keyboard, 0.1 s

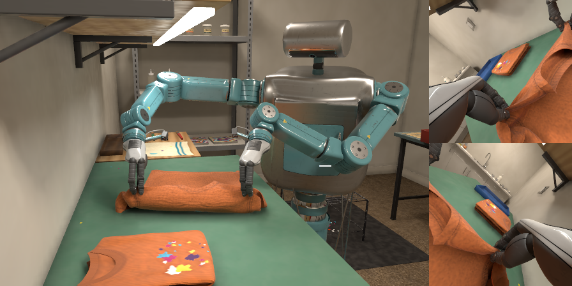R -202 343 871, 3 97 -24, 11 -24 -96, 0, tips 17 36 125, 22 51 126, 3 49 125. L 87 343 863, -5 99 -15, 30 16 94, 0, tips 15 -37 125, 21 -52 126, 5 -49 125. Base. Camera 414, 0 24 97, 100 0 0

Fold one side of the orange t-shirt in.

R> f3 s4 i1 L> f2 s4 i1
